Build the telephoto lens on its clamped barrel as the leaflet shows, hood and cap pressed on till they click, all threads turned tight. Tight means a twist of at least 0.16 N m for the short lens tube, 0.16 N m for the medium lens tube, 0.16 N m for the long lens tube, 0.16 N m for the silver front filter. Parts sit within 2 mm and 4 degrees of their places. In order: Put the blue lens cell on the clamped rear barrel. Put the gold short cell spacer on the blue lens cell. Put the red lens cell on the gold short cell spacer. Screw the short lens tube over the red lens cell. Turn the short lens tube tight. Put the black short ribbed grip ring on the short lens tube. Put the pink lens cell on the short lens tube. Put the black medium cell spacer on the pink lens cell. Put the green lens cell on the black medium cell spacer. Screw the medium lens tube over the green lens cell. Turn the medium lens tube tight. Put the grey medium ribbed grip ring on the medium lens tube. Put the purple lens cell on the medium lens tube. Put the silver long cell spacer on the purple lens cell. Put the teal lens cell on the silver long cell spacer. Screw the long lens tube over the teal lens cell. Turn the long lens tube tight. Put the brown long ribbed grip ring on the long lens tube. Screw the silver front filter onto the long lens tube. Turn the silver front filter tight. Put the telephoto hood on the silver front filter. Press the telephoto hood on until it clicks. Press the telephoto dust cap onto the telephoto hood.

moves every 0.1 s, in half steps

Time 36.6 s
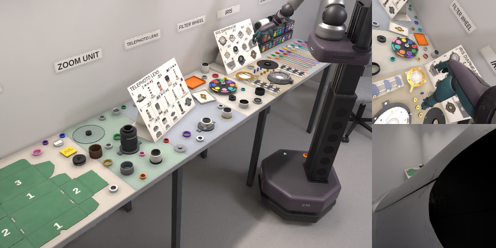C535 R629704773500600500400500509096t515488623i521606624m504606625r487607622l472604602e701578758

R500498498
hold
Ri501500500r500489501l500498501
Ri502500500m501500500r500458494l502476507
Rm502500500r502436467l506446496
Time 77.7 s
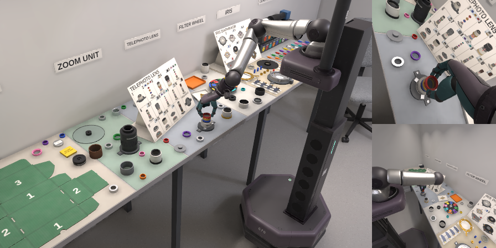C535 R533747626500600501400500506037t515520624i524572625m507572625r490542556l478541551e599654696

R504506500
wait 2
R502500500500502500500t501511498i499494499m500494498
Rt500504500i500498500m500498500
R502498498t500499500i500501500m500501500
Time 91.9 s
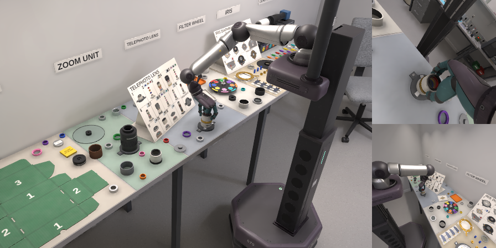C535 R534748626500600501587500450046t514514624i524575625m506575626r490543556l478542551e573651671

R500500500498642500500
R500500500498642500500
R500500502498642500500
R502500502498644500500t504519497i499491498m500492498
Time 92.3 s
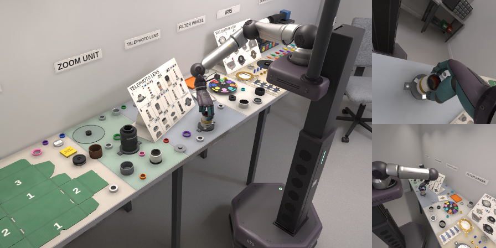C535 R534748626501600501526500403046t514515624i524576625m506576626r490543556l478542551e589652684

R502500502500644500500
R502502502500642502500
R502502502498632502500
R504502500498616502500
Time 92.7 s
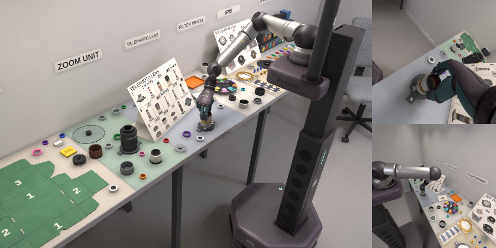C535 R533748626501600501451501413046t515515624i524576625m506576625r490543556l478542551e601644692

R506500498496604502500e376330425
R504500500498576502500
R504498504500548502500
hold
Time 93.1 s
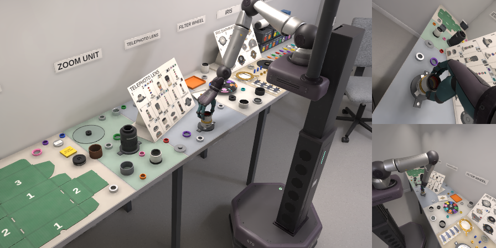C535 R533748626500600499421500439046t514515624i524576625m506576625r490543556l478542551e584621681

hold
R504500502500502500500
hold
hold
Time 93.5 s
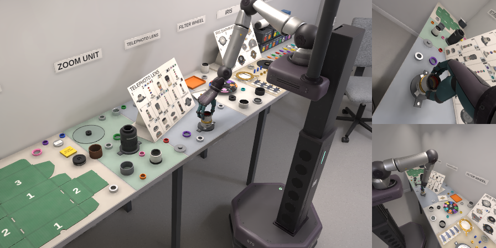C535 R533748627500600499420500441046t515515624i524577625m506576626r490543556l478542551e582620680

R502500500500502500500t501512499i499493500m500494499
Rt500503500i500498500m500499500
R504500500500500500500t500498500i500501500m500502500
R504500500500492500500t500497500i500504500m500504500
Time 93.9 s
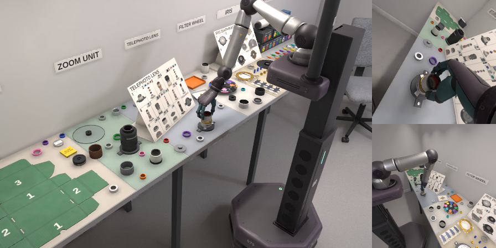C535 R534748627500600499419500441049t515514624i524578625m506578626r490543556l478542551e582620679

R506502498500476500500t500494500i500507500m500508500r500500501l500499501
R506502498502456500500t500493500i500509500m500509500r500500503l501498503
R504500500502434502500t500495500i500505500m500506500r500499504l501498505e620628581
R502496504502416502500t500498500m500502500r500498507l500499503
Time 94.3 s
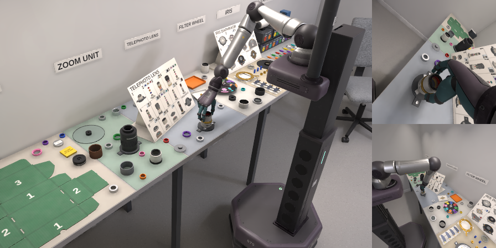C535 R534749626501600501438501422064t515507624i524586625m506586626r490542559l478540554e592630688

R500494504500402502500r500499504l501499505
R500494504498384500500r499501503
R502496500498370500500r500500502l501499504
R504498498498362500500r500500502
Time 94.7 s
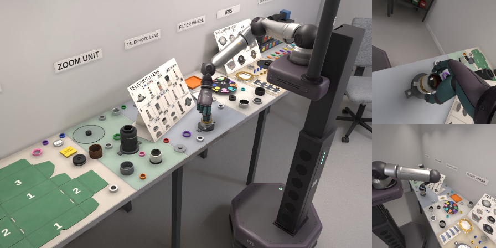C535 R534748627499600501497501400064t515507624i524586625m506586626r490541564l479539559e600651690

R504498496498358500500
R504498496500356498500r500499501
R502498498500356498500r500499501
R502498498502356498500
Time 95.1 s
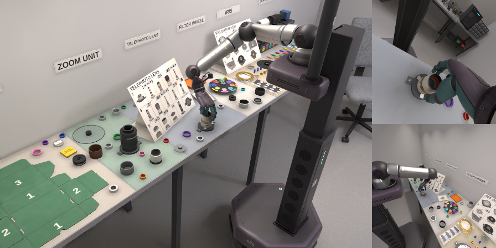C535 R534748627499600499570500429064t515507624i524586625m506586626r490540565l479539559e583653679

R502496498502356498500
R502496500502356498500
R502496500502356500500
R502496500502356500500
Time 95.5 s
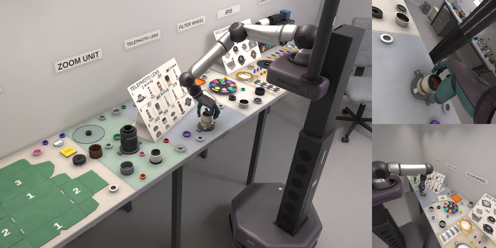C535 R534748627499600499600501501064t515507624i524586625m506586626r490540566l479539559e569650666

R502496500502356500500
R502498500504356500500
R502498500504356500500
R502498500502356500500
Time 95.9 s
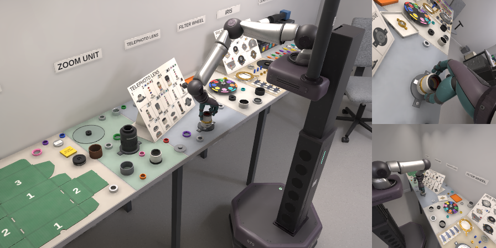C535 R534748627500600500568501574064t515507624i524586625m506586626r490540566l479539559e562642657

R502498500502358500500
R502498498502358500500e493444490
R502498498500358500500
R504498498500358500500
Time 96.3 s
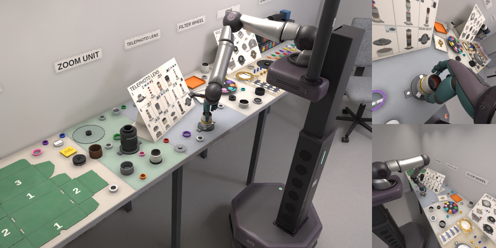C535 R534748627500600500493500600064t515507624i524586625m506586626r490540566l479539559e560633655

R504496498500358500500
R504498498502358500500
R504498498500358500500e523444525
R504498498500358500500
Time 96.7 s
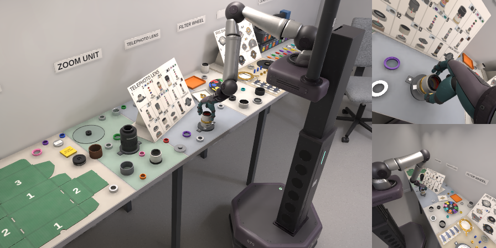C535 R533748627500600500423500564064t515507624i524586625m506586626r490540566l479539559e562623656

R504498498500358502500
R506498498500358502500e554468567
R506498498498358502500
R506498500498358500500
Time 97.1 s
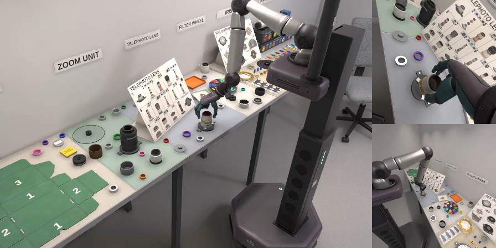C535 R533748625500600499401500489064t515507624i524586625m506586626r490540566l479539559e569616665

R508500502500360500500e621542629
R506500506502364500500
R501500512502370502500
R497498518502370504500e627654589
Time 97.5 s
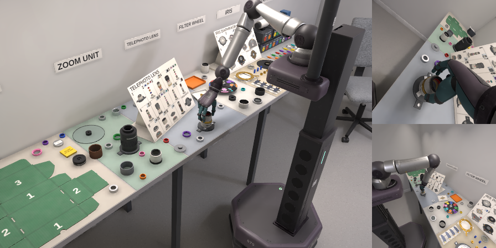C535 R535748624501600500437501422064t515507624i524586625m506586626r490540566l479539559e588626685

R495496518500368504500e574644542
R495494512498364502500
R498496504496360500500
R498496500498358498500
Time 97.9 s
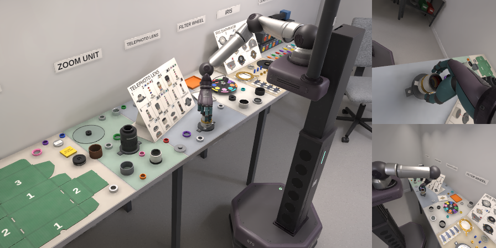C535 R534748627499600501510501400064t515507624i524586625m506586626r490540566l479539559e594645688

R498496498498358498500
R498496498498358498500e394514416
R500496498498358498500
R500496498500358498500
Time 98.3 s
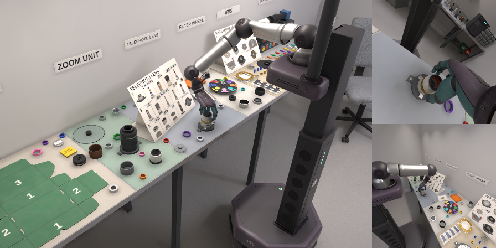C535 R534748627499600500579500438064t515507624i524586625m506586626r490540566l479539559e578648676

R498496498500358498500e415484409
R498498498502358500500
R498498498502364500500e440476425
R500498496502400500500
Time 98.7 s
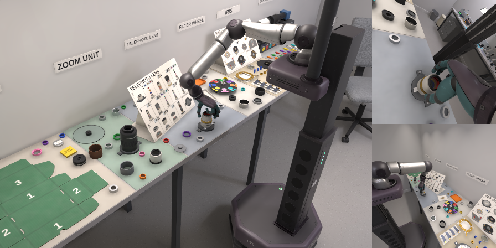C535 R534748627499600500599501512064t515507624i524586625m506586626r490540566l479539559e566645663

R500496498500442498500
hold
hold
hold
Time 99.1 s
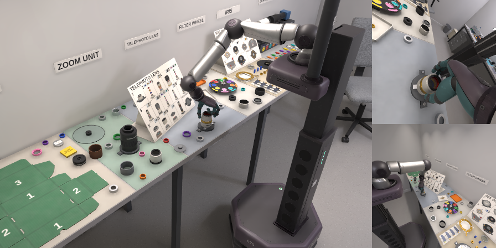C535 R534748627500600500596500529064t515507624i524586625m506586626r490540566l479539559e563643659

R502500498
Rt500511500i500489500m501489500
Rt500512500i500488500m501488500
Rt500511500i500488500m500487500
Rt500500499i499500500m500500499
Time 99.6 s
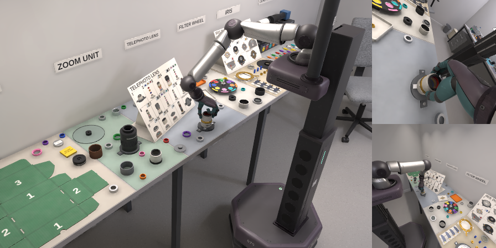C535 R534748627500600500596500529048t515513625i524577626m506577626r490540566l479539559e563644659

Rt500506499i499499499m500498498r500500499l500500499
Rt501514498i499496499m500496498r500500497l500500497
Rt501518498i499493499m500493498l501500497
Rt501516498r500500497
R504498500500512502500t501518497i499490499m500491498r500500497l501501497
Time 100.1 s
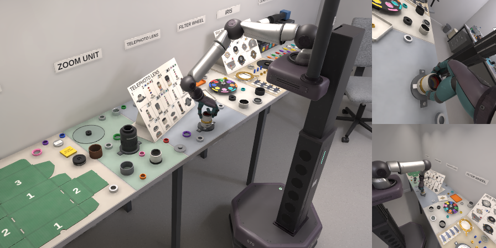C535 R534748627500600500596500528047t515515624i524577625m507577625r490540563l479539557e563644659

R504498500500538502500
R504498500500570500500r500500497
R502498500500602500500t502518497r500500497l500500498e537526548
R502498500500624500500
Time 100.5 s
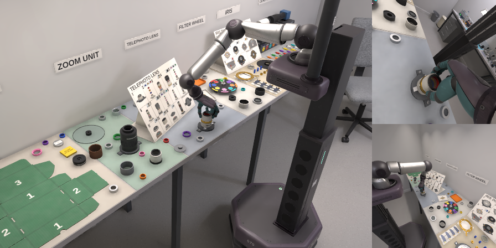C535 R534748627500600500600500497046t514515624i524576625m507576625r490540559l479540554e566645663

R502498500500636500500e572526580
R502498500500640500500r500501498l500501498
R502498500498642500500
R502498502498642502500e603502588
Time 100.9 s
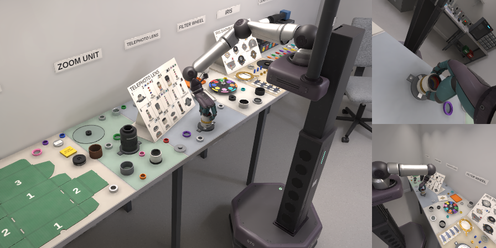C535 R534748626500600501569500428046t514515624i524576625m507576625r491541557l479541552e578648676

R502498502498642502500r499501499l500501499e614498584
R502498502500642502500
R502498502500642500500
R502498502500638502500m499491498r500502499
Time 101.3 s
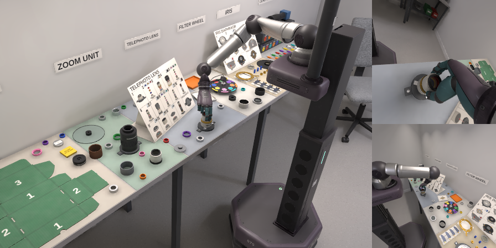C535 R534748626501600501497501400046t514515624i524576625m507577625r490542556l478541551e594646688

R504498500500632502500
R504498498498628502500
R504498498498624502500
R504498500498624502500e358370380
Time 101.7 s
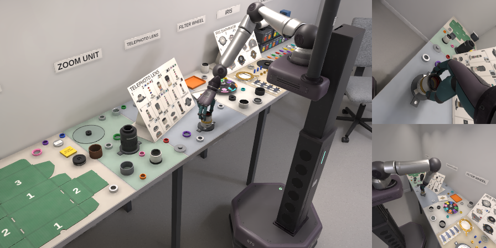C535 R534748626501600499430500428046t513515624i523576625m506576625r490543555l478542551e590628686

R502496502502628502500e361404366
R502496504504634502500t506519498i500492499m500492499
R504498506506638500500
R504498506506640498500
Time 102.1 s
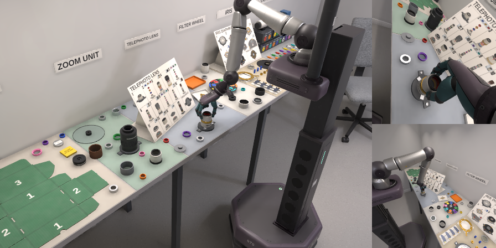C535 R533748626500600497400499494046t514514624i524575626m506575625r490543555l478542551e571617667

R506498504506640498500
R506498502504640498500e448530431
R506498500504640498500
R506498500502640498500
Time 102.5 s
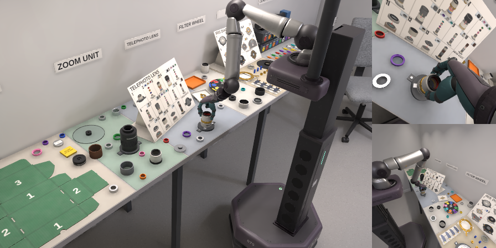C535 R533748627499600499426500567046t516514625i524575626m506575626r490543555l478542551e561621655

R506498498502640498500t501519497m500494499e479554477
R506498498502642498500
R506498498500642498500
R504498498500642498500t502520497m500494498
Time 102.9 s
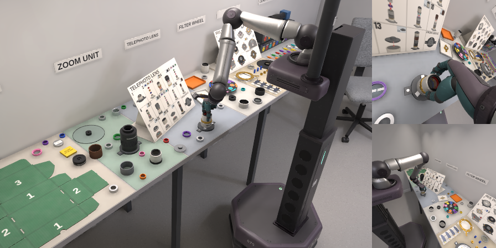C535 R534748627499600500497500600046t515514625i524575626m506575626r490543555l478542551e559630652

R504498498498640498500
R504498498498640498500
R504498498498640498500e518562529
R502498498498642498500
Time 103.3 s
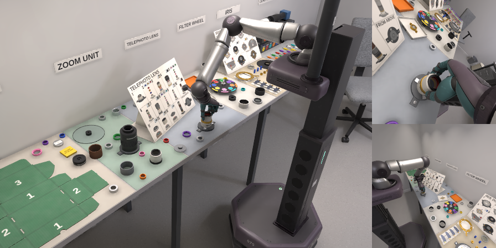C535 R534748627499600500569501572046t515514625i524575626m506576625r490543555l478541551e560639655

R502498498498642498500
R502498500500640500500
R502498500500640500500
R502498500500640500500
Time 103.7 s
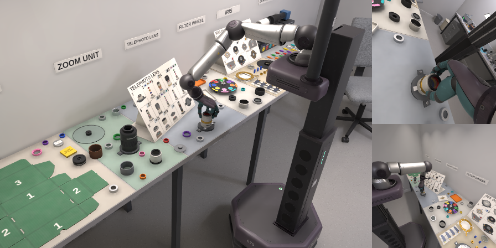C535 R534748627500600500600500501046t515515625i524576626m506576625r490543555l478541551e566646663

R502498500498642500500
R502498500498642500500
R502498500498642502500
R502498502500640502500
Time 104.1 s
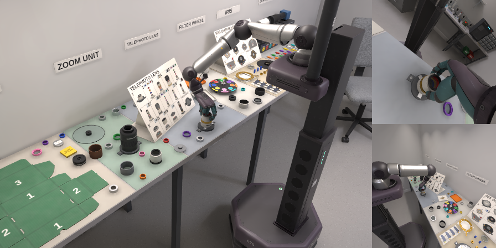C535 R534748626500600500570500429046t514515625i524576626m506576625r490543555l478542551e578650676

R502498502500640502500
R502500502500640500500
R502500502498642502500
R502498502500642502500t503517497i498490498m500491498
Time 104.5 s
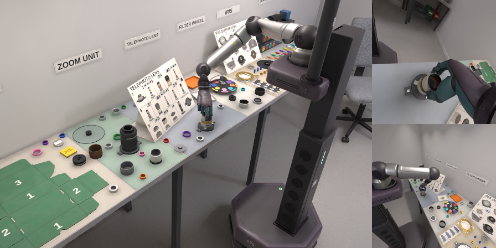C535 R534748626501600501499501400046t515516625i525577626m506577625r490543555l478542551e595648688

R504500500500634502500
R504500498500624502500
R506500496498618502500e378338417
R504498496498620502500e345352371
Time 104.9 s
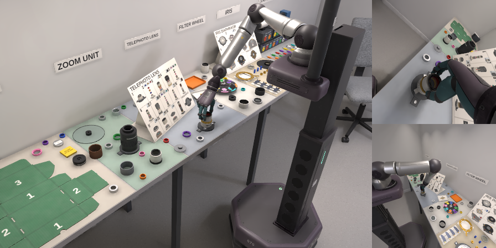C535 R534749626501600500432501427046t515515624i524576625m506576625r490543555l478541551e591629687

R504496502500616502500
R504496506504584502500
Rt506519497i499493499m501494499
R506498506506516502500
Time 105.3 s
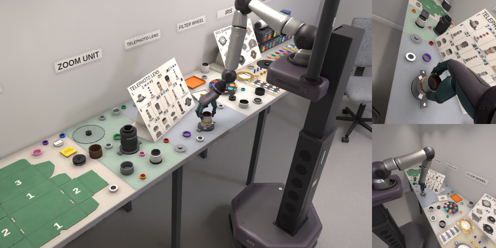C535 R533748626500600498405500470046t515515624i524576625m506576625r490543555l478541551e573616670

hold
Rt501518497i499490498m500492498
R504498500
Rt500516497
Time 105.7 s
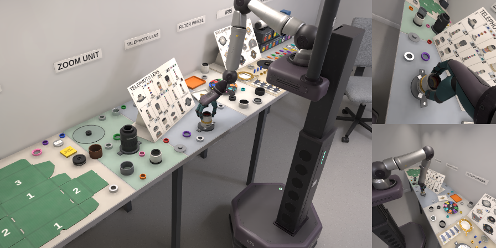C535 R534748627500600500404500472046t517516624i524577625m506577626r490543555l478541551e572616669

R504498500500500500500t500508499i499495499m500496499
R504498500500502500500t501500500i500501500m500501500
Rt500498500i500503500m500503500
R504498500500496500500t500496500i500504500m500504500
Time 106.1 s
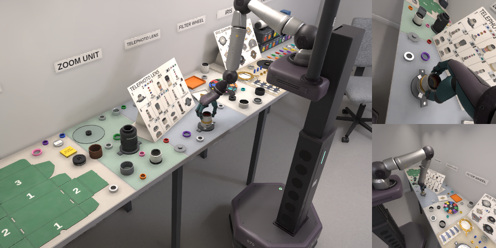C535 R534748627500600500404500473050t517514624i524580625m506579626r490543555l478541551e572615669

R504498498500482500500t499492500i500508500m500509500r500498502l500499502
R502498498500464500500t499493500m500507500r500499503l500499503
R502498498500440500500t499496500i500504500m500504500r500498507l501498506
R502500498500420500500r500500505l500500504
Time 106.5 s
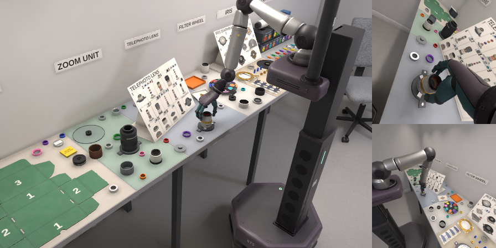C535 R534748626500600499412500452064t516507624i524587625m506586626r490541560l479540555e576617673

R504500502500404500500i500499500r500499503l500499502e643618626
R502500508502394500500r500500502l500500502
R499496512502388502500r500500502
R499494510500380502500r500500502
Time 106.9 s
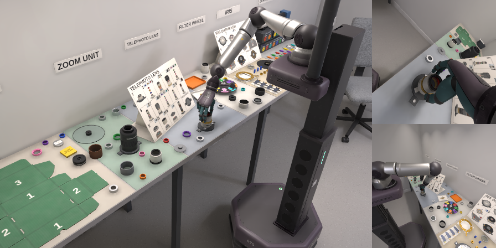C535 R534749626500600501455501411063t516507624i524586625m506586626r490541563l478540557e596637690

R502494506498372502500r500500502l500500502
R502496500498366500500
R502496498498362498500r500500502
R502498496498360498500r500499501l501500501
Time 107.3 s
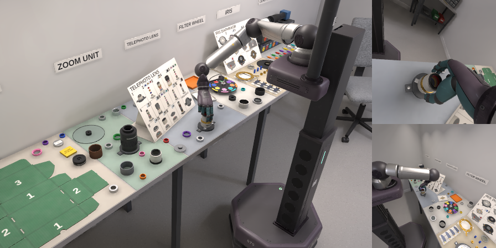C535 R534749627499600501528501404063t516507624i524586625m506586626r490541565l478539559e593651687

R502498496498360498500r500499501
R504498496500362498500
R502496496500362498500
R502496498502362498500
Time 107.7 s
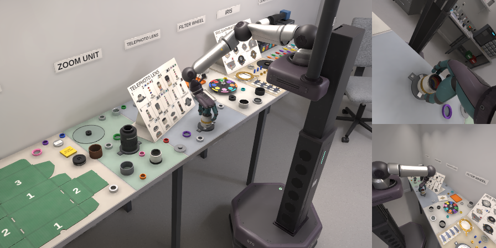C535 R534749627499600499587500451063t516507624i524586625m506586626r490540566l479539560e577651674

R502496498502360498500
R502498498502360500500
R502498498502362500500
R502496498502392500500
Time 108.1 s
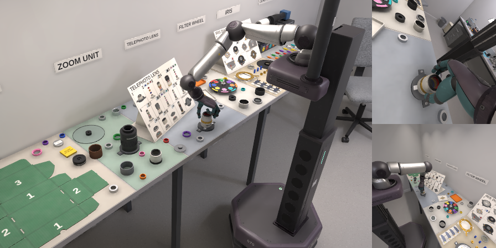C535 R534749627499600499596501527063t516507624i524586625m506586626r490540566l479539560e565647662

R502496498502436498500
hold
R502500500500492500500
hold
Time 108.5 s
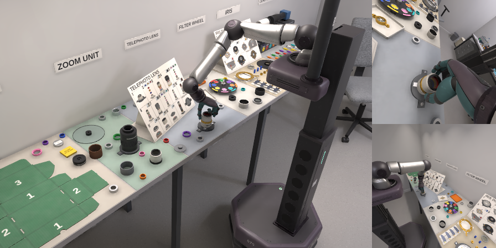C535 R534748627500600500590500544063t516507624i524586625m506586626r490540566l479539560e562644658

hold
Rt499509500i500491500m500491499
Rt499513500i500488500m500488499
Ri500488500m500488500
Rt501500500i500496500m500495500
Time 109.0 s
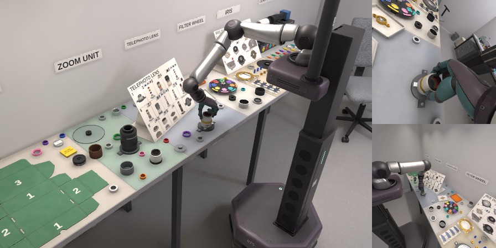C535 R534748627500600500590500544048t515514625i524577625m506577625r490540566l479539560e562644658

Rt501511499i499497500m500496499r500500498l500500499
Rt502522496i498492498m499492497r500500497l500500497
R502498498500508500500t502530493i498489497m499489496
R504498500500532500500t502528493r500500497
R504498500500562500500t502530493i499485497m500485496r500500497l501501498
